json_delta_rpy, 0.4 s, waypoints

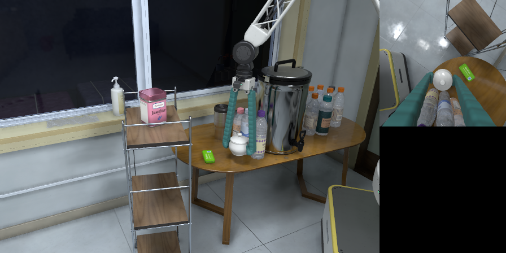R 740 -21 91, 0 0 -100, 96 -29 0, 87. Camera 537 1238 737, 30 -87 -40, -95 -33 0

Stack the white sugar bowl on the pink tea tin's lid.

{"arm": {"position": {"x": 0.2, "y": 0.0, "z": 3.6}, "rotation": {"roll": 0.0, "pitch": 0.1, "yaw": 0.0}, "grip": 0.33}}
